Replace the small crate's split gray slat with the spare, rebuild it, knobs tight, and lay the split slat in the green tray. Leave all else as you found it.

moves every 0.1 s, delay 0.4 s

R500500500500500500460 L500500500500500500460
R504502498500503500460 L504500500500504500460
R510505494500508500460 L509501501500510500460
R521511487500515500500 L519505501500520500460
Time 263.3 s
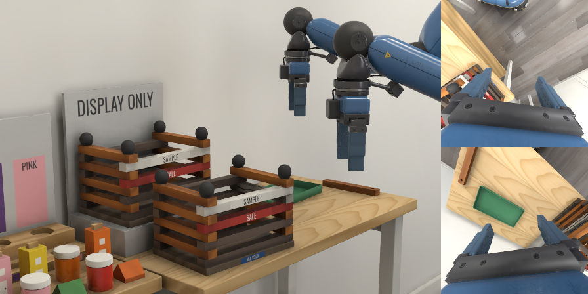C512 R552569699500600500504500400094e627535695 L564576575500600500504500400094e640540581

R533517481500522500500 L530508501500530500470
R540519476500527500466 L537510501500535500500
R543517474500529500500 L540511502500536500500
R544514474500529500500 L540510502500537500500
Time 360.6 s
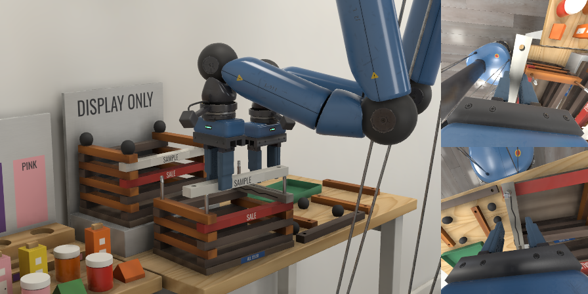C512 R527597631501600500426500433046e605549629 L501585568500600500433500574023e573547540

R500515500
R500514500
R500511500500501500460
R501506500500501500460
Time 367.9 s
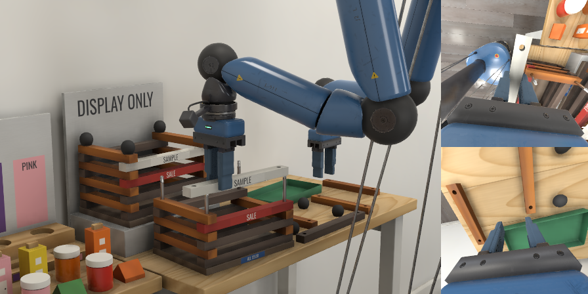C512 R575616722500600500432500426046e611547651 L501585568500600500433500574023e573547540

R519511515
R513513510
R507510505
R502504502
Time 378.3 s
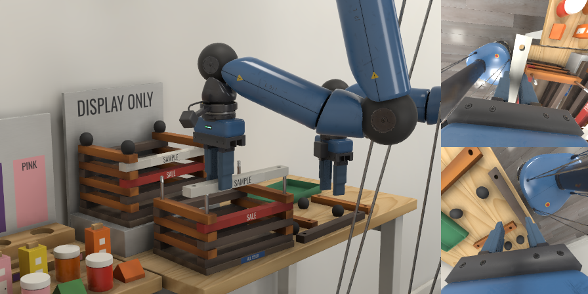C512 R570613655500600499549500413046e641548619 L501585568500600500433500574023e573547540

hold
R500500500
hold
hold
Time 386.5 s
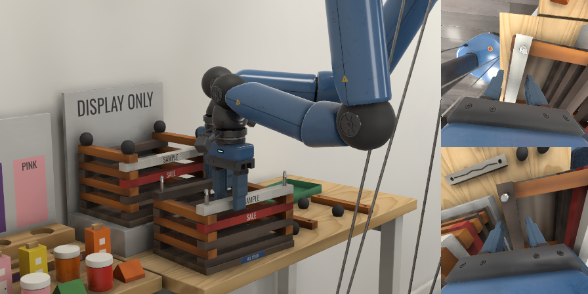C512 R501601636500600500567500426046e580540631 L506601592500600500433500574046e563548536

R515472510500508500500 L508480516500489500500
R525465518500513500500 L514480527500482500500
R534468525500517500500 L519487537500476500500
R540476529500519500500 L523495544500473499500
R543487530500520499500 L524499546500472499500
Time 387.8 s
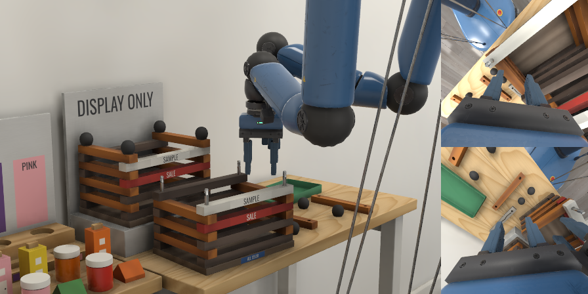C512 R534583660499600500516500401046e606549634 L525592629500600500400500505046e548550554

R542537530501520500500 L518545536501472500500
R542546530501520499500 L514538528501475500500
R541550529501520499500 L510529521501479499500
R537549526501520500500 L506518513501486499500
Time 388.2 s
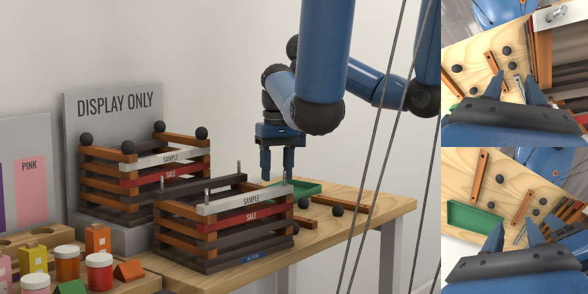C512 R553586673500600499485499401046e617550632 L536603649499600499407499463046e547548571

R531544522501519500500 L503509507501492500500
R524535517501517500500 L501504502
R517526513501514500500
R510516508500508499500
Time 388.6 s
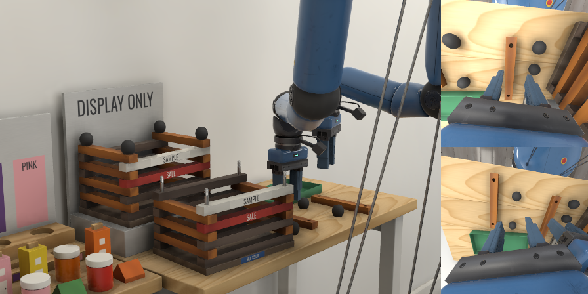C512 R571604686500600500456500410046e624550627 L543620662500600499427499431046e548543585

R505507503500503499500
R502502501501501500500
hold
hold
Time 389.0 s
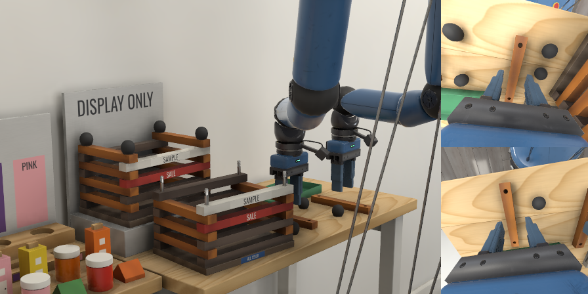C512 R583620694500600500434500425046e624550627 L544622664500600500433500426046e548542587

R500503500 L500503500
R500507501 L500507501
R500513501 L500512501
R500517501 L500516500
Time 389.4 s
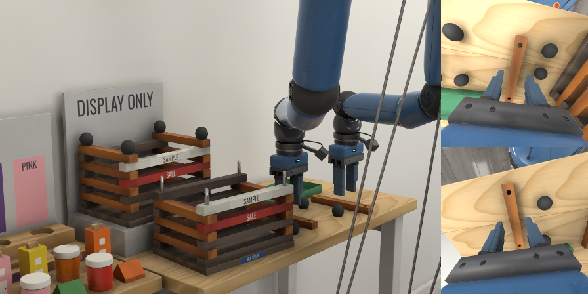C512 R584622695500600500432500427046e624550627 L543622664500600500432500426046e548542587

R500515501 L500516499
R500512500500500500460 L500513500500500500460
R500508499500500500460 L500509500500500500460
R500505500500500500460 L500505500500500500460
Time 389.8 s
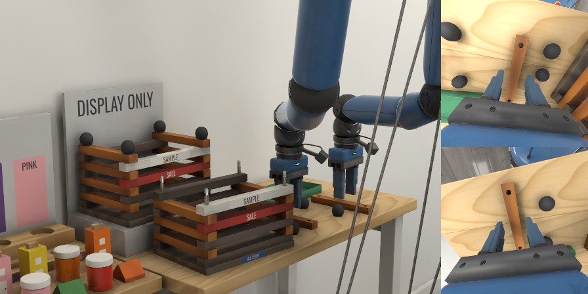C512 R584624695500600501432501427046e623550628 L543624664500600500432500426046e548541589

hold
R500500500500500500460 L500500500
L500500500501500500465
hold
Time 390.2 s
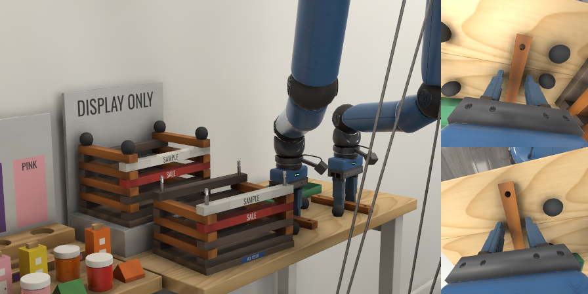C512 R584631695500600500432500426046e622550629 L543631664500600500432500426046e547539592

L500500499500500500500
hold
hold
hold
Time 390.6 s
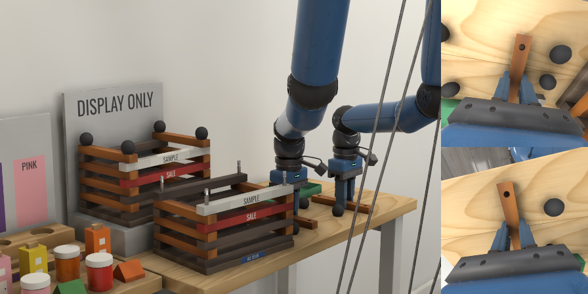C512 R584632696500600500432500426023e622550629 L543632664500600500432500426023e547539592

R501492499 L500492500
R500483498 L500483500
R495469494500501500500 L500469500
R489457488 L500457499
R480451477 L496451494
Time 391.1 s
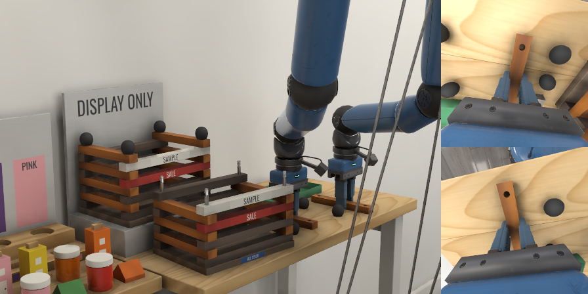C512 R584631696500600500432500426023e622550629 L543631664500600500432500426023e547539592

R471449468499501500500 L490449487
R466448463499502500500 L480448476499501500500
R465450461 L471449467499502500500
R464457461499501500500 L467455462
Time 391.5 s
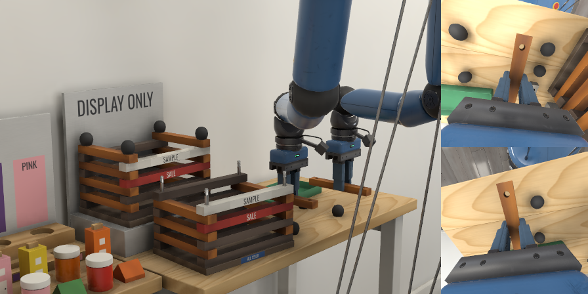C512 R581616692500600501431501427023e624550626 L543616664500600501432500426023e548542586

R464466461 L467461460499501500500
R465478461499502500500 L466473459499502500500
R464489461 L466484459
R464496460499501501500 L466494460499501501500
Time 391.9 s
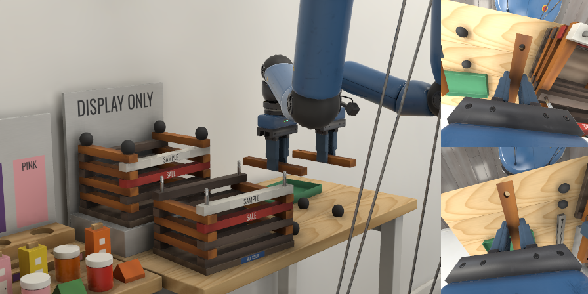C512 R566594676501600501430501429023e627550625 L534594653500600501431501428023e546546576

R464499460500501501500 L466500460
R464500461500502500500 L466502459499501500500
R465500462499502500500 L466502459500502500500
R468500465 L466502460
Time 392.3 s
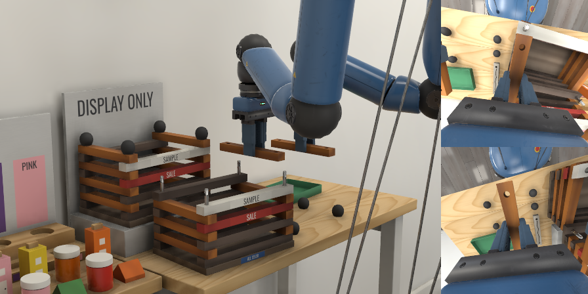C512 R551586659501600500428501430023e622550629 L519583635500600501430501429023e545549564

R472500469499501501500 L466501460499501501500
R478500476 L467501461499502501500
R484499482500501500500 L469501463
R490499489500501500500 L474501469
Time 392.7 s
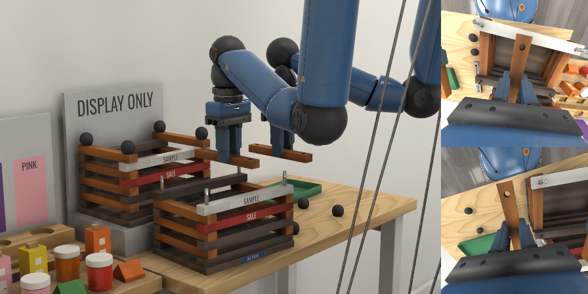C512 R536586642501600500427501432023e613550630 L504584617500600501428501430023e546550555

R495500494 L479501475499501500500
L484503482499502500500
L489506488
L495505494
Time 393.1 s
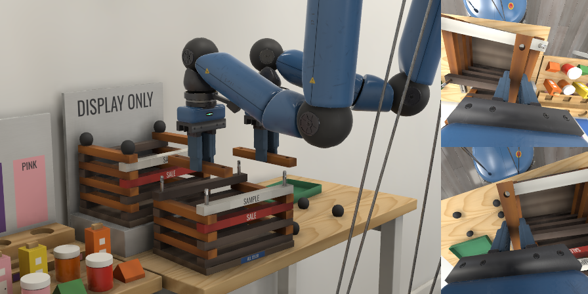C512 R527586632501600500426501433023e604548629 L491584601500600501427500432023e548550551

L499502498
hold
hold
hold
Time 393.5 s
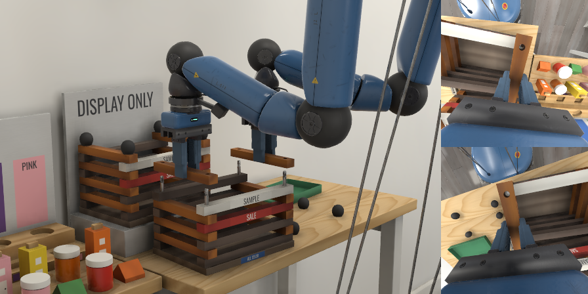C512 R526586631501600500426500433023e603548629 L484586594500600500426500433023e547550551

R500501500499500501500 L499501500501500499500
R499503500497500501500 L498502500501500497500
R499506500497500500500 L499505500500500497500
R500508500498501500500 L500508500500500498500
R500509501 L499510500
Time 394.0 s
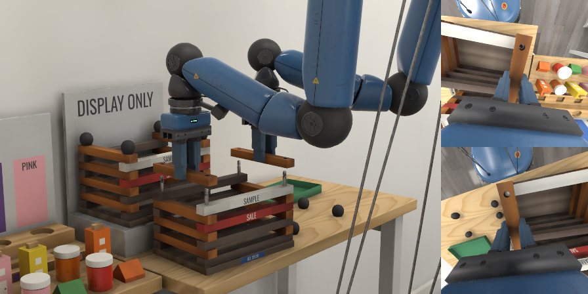C512 R526586631500600500426500433023e603548629 L484586594500600500426500433023e548550550

R501510501 L499510499
R501509501 L499508499
R500508501500500500500 L499508500
R500506500502500499500 L500506500499500502500
